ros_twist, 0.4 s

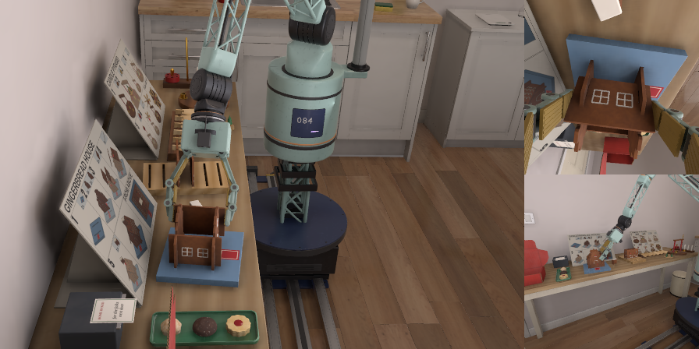R 902 -418 95, 63 -9 -77, 15 99 0, 125. Base. Camera 2137 -440 944, -86 12 -50, 10 99 6

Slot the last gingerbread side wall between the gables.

twist: {linear: {x: 0.000, y: 0.002, z: -0.024}, angular: {x: 0.00, y: 0.00, z: 0.00}}
gripper: {position: 0.115}
cmd_vel: {linear: {x: 0.000, y: 0.000}, angular: {z: 0.000}}
